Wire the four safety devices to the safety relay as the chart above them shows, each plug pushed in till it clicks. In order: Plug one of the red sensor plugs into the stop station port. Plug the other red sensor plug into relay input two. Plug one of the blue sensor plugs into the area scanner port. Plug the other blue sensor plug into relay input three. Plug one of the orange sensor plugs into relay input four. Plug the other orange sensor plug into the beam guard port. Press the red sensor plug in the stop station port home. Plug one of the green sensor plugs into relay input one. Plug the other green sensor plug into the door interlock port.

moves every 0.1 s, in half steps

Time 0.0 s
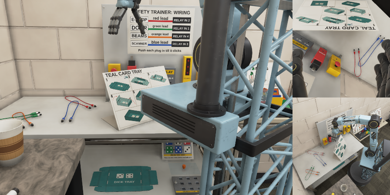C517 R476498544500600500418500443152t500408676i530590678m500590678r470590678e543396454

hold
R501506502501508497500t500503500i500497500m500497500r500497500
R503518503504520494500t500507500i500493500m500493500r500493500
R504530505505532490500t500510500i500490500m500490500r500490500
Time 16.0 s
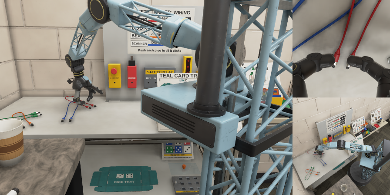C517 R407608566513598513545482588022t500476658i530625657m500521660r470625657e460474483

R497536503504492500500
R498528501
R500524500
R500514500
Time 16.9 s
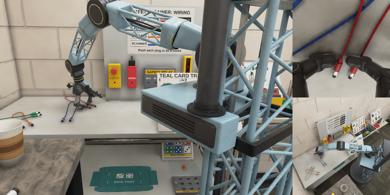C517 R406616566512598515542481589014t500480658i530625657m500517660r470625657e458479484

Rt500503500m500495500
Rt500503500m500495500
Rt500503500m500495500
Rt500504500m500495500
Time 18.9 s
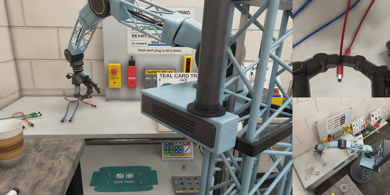C517 R406601566512598515542481589000t500487658i530596675m500508661r470599674e461469481

hold
hold
R514492497494486502500i500499501r500497501
R527484492489470504500
R542476492484458504500
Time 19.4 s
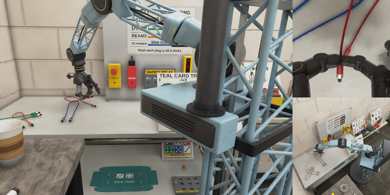C517 R409599565510599513532485594000t500487658i530595676m500508661r470595676e464465483

R548474490480450504500
R550474489477446502500
R550472491477444502500
R550474489476444499500
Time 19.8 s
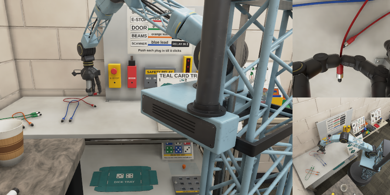C517 R419594563505600501493500600000t500487658i530594677m500508661r470594676e478455493

R550474489477446496500
R548474490476446494500
R547474488477446492500
R545476489479446489500
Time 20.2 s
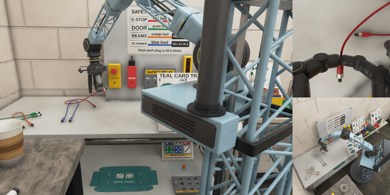C517 R430588560511599488453516587000t500487658i530594677m500508661r470594676e487452500

R546476491482446486500
R543478496483446483500
R540484504483446483500
R537490512486446480500
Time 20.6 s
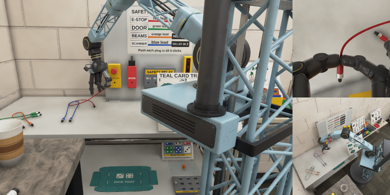C517 R439583559527595483425532558000t500487658i530594677m500508661r470594676e489453502

R535496519488446479500
R531500524489446478500
R529504531493446477500
R526506535498446477500
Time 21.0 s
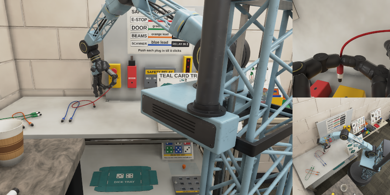C517 R446583563544589489415545526000t500487658i530594677m500508661r470594676e485458503

R525506531498448479500
R520506524499458481500
R514506518501472487500
R506502510502486493500
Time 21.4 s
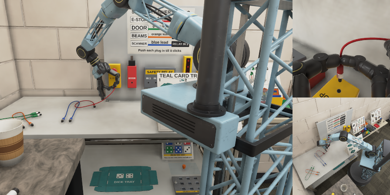C517 R452585571558581506419558494000t500487658i530594677m500508661r470594676e481461501

Rt500514491m500477484
R500498500502498499500t500511494i500498501m500482489r500498501
Rt500507496i500497501m500487492r500497501
R500500500i500498501r500498501
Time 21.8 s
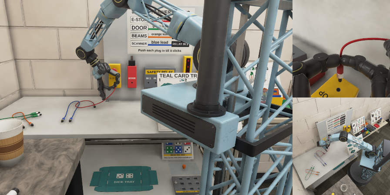C517 R452584571559581508420559492000t500487658i530593677m500508661r470593677e481461500

Ri500500499m500487492r500501500
Ri500502499
hold
hold
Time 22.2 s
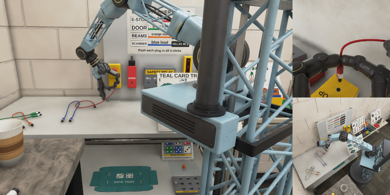C517 R452584571558581508420559493000t500487658i530594676m500508661r470594677e481461500

hold
hold
hold
hold
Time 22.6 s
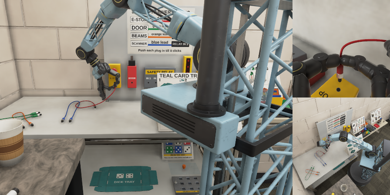C517 R452584571558581508420559493000t500487658i530594676m500508661r470594677e481461500

hold
hold
hold
hold
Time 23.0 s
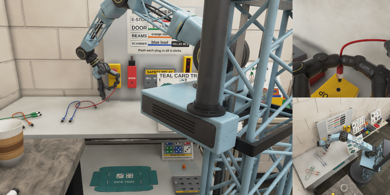C517 R452584571558581508420559493000t500487658i530594676m500508661r470594677e481461500

hold
hold
hold
hold
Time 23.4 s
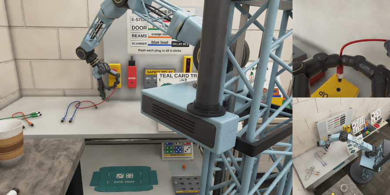C517 R452584571558581508420559493000t500487658i530594676m500508661r470594677e481461500

hold
hold
hold
hold
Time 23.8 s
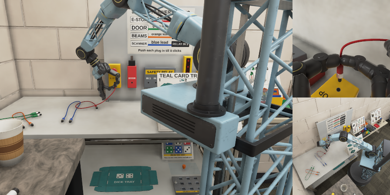C517 R452584571558581508420559493000t500487658i530594676m500508661r470594677e481461500

hold
hold
hold
hold
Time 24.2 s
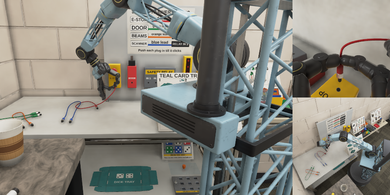C517 R452584571558581508420559493000t500487658i530594676m500508661r470594677e481461500

hold
hold
hold
hold
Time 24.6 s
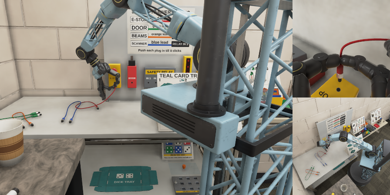C517 R452584571558581508420559493000t500487658i530594676m500508661r470594677e481461500

hold
hold
hold
hold
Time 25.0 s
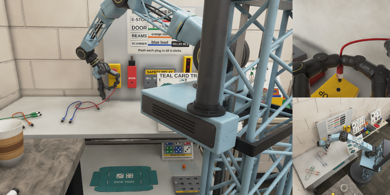C517 R452584571558581508420559493000t500487658i530594676m500508661r470594677e481461500

hold
hold
hold
hold
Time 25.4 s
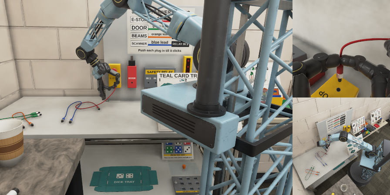C517 R452584571558581508420559493000t500487658i530594676m500508661r470594677e481461500

hold
hold
hold
hold
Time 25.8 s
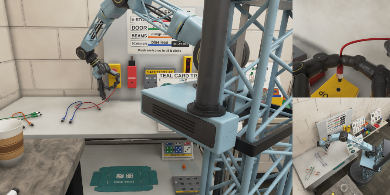C517 R452584571558581508420559493000t500487658i530594676m500508661r470594677e481461500

hold
hold
hold
hold
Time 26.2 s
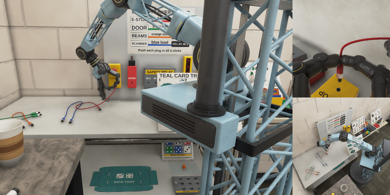C517 R452584571558581508420559493000t500487658i530594676m500508661r470594677e481461500

hold
hold
hold
hold
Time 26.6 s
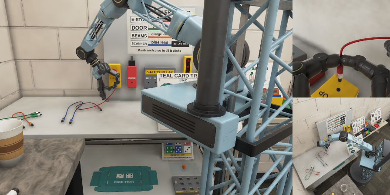C517 R452584571558581508420559493000t500487658i530594676m500508661r470594677e481461500

hold
hold
hold
hold
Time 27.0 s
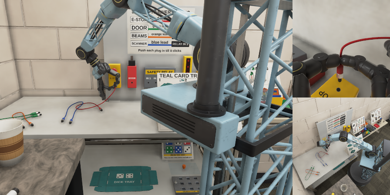C517 R452584571558581508420559493000t500487658i530594676m500508661r470594677e481461500

hold
hold
hold
hold
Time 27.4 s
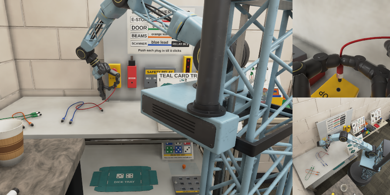C517 R452584571558581508420559493000t500487658i530594676m500508661r470594677e481461500

hold
hold
hold
hold
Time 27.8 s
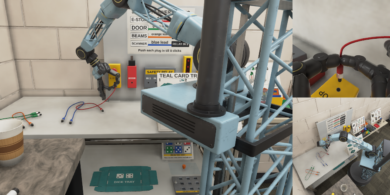C517 R452584571558581508420559493000t500487658i530594676m500508661r470594677e481461500

hold
hold
hold
hold
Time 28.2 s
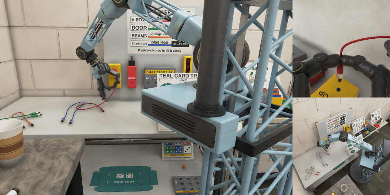C517 R452584571558581508420559493000t500487658i530594676m500508661r470594677e481461500

hold
hold
hold
hold
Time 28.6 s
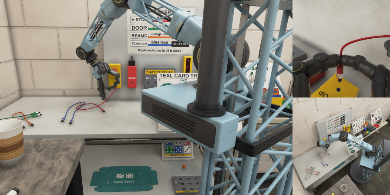C517 R452584571558581508420559493000t500487658i530594676m500508661r470594677e481461500

hold
hold
hold
R501500513
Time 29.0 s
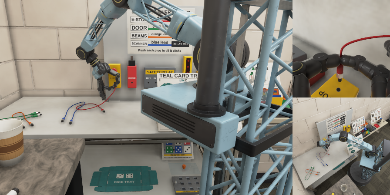C517 R452584571558581508420559493000t500487658i530594676m500508661r470594677e481461500

R499500526
R501500530500502500500
R500500528
R500500522
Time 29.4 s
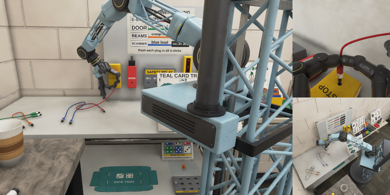C517 R452584577559581507420559493000t500487658i530594676m500508661r470594677e481465503

R499500515
R500500511
R501500508
R500500506
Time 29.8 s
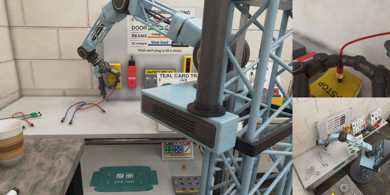C517 R452585580559581507420559493000t500487658i530594676m500508661r470594677e481467504

R500498504
R498496505503498501500t500509495m500485491r500500499
R495492504503496501500t500511494m500483489
R492488501503494501500t500512493m500481487
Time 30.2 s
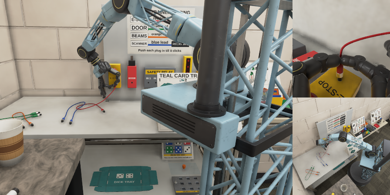C517 R451584580558581509419559492000t500487659i530594676m500508661r470594676e481466504

R488488502504494500500t500514491m500478485
R488488502504494500500t500515490m500476483r500501500
R488488502504494500500t500516489m500475482
R492490507t500517489
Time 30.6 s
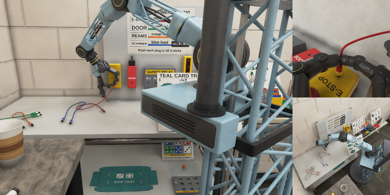C517 R449583579558581513420559491000t500487659i530594676m500508661r470595676e480464502

R494492511m500474481
R495494515
R496492517
R496492519
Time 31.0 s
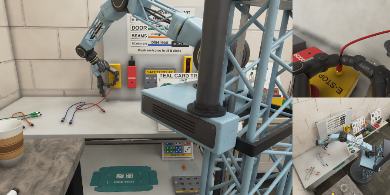C517 R449582581558581513420559491000t500487660i530594676m500508662r470595676e480465502

R498494518
R499494513
hold
R499494513
hold
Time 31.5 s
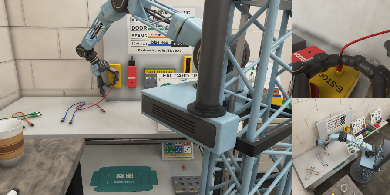C517 R449582581558581513420559491000t500487660i530594676m500508662r470595676e480466503

R498496505
R497498499
hold
hold
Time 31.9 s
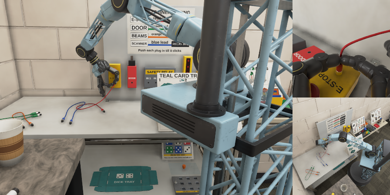C517 R449582581558581513420559491000t500487660i530594676m500508662r470595676e480465502

Rt500517488i500501500
Rt500512491i500508496m500482486r500508496
Rt500501496i500517491m500497494r500520489
Rt500494498i500522487m500509498r500520488
Rt500493499i500520487m500510499r500516489
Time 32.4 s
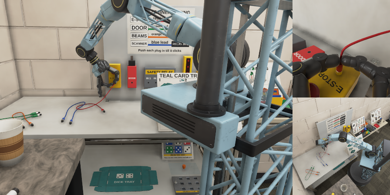C517 R449582582558581514420559491003t500485658i530613667m500511659r470613666e480465502

Rt500492500i500515488m500511500r500514489
R499500498t500496500i500509492m500505500
Rm500501500
R500496496
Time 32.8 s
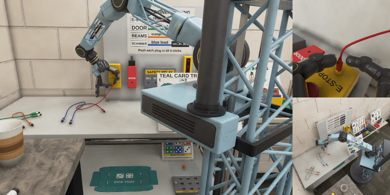C517 R449582581557581514420559491016t500479658i530624657m500519660r470624657e480465502

R499478486
R495460470499506503500
R491456450500522506500
R491464439499538509500
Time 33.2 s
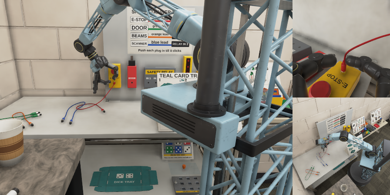C517 R447575573556582508417556500016t500479658i530624657m500518660r470624657e481458499

R490478435500548511500
R491486437501556513500t500499500m500502500
R491494443501560513500t500497500m500503500
R493496453501560514500m500503500
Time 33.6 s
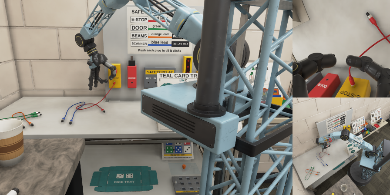C517 R445572560547587489419548535019t500478657i530624657m500520660r470624657e484453498

R493504466503560514500
R494508474505560513500
R494514485507560512500
R496518491508560510500
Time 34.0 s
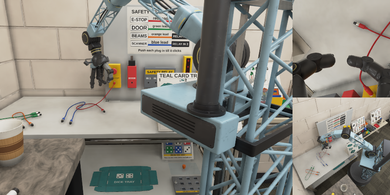C517 R443574554531592476439539569021t500476658i530624657m500521660r470624657e488449498

R495520493510558509500
R493520494510558509500
R494518496512558508500
R494518496514558508500
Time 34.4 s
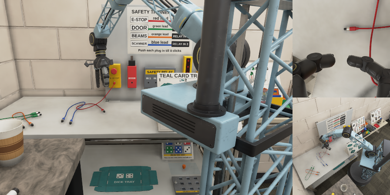C517 R441579553515595474474529592021t500476658i530624657m500521660r470624657e491445498

R493520494513558506500
R495518493514558503500
R495518493513558501500
R495520493513558499500
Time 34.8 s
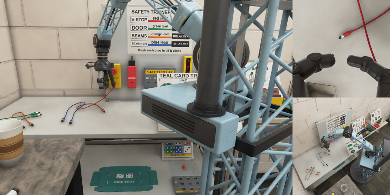C517 R439583551504598479515520597021t500476658i530624657m500521660r470623658e491441494

R500520496514560497500
R500518494516562496500r500501500
R503518490515566494500
R501518491512566493500r500498502
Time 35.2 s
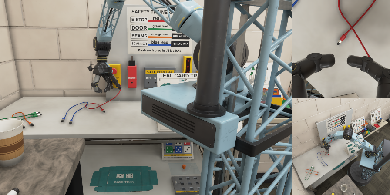C517 R437587551501599489554509584022t500476657i530624657m500521660r470626656e485440487

R497520493512566493500r500498502
R493522492512564491500
R490520491511560489500
R491520493508558488500
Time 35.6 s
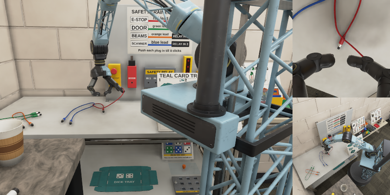C517 R436592549504600495586499551022t500476658i530624657m500521660r470624657e477443479

R491520493506558487500
R492518495506554487500r500500499
R493516494505542490500
R496512495502532493500r500501498
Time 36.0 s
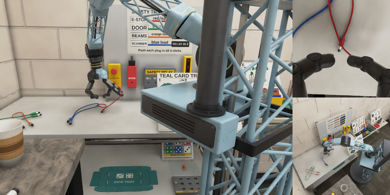C517 R434595549510599496597491521022t500476658i530624657m500521660r470622659e467450473

R499506498501518497500r500505495
Ri500501500r500506494
Rr500506493
Rr500507492
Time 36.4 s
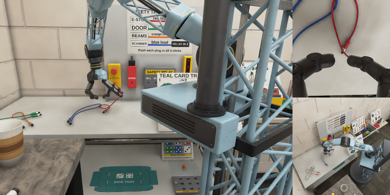C517 R434596548511599495599489513022t500476658i530625656m500521660r470621660e466451472

Rr500508491
Rr500509489
Rr500510488
Rr500510488
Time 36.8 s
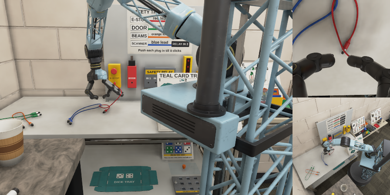C517 R434596548511599495599489513022t500476658i530625657m500521660r470627655e466451472

Rr500509488
Rr500508489
Rr500508489
Rr500507490
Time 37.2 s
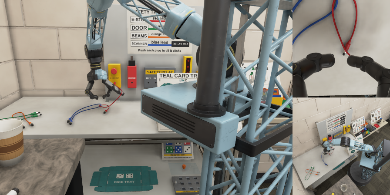C517 R434596548511599495599489513022t500476658i530625657m500521660r470632650e466451472

Rr500506491
Rr500505492
Rr500504493
Rr500503494
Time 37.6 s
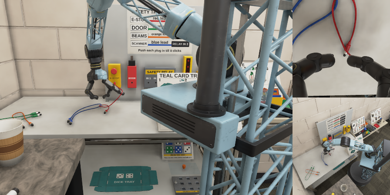C517 R434596548511599495599489513022t500476658i530625657m500521660r470633649e466451472

Rr500503494
Rr500503495
Rr500503494
Rr500503494
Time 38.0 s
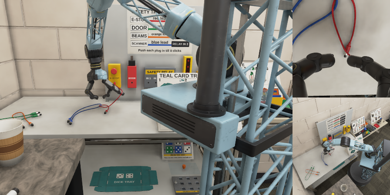C517 R434596548511599495599489513022t500476658i530625657m500521660r470632650e466451472

Rr500503494
Rr500503494
Rr500503494
Rr500504494
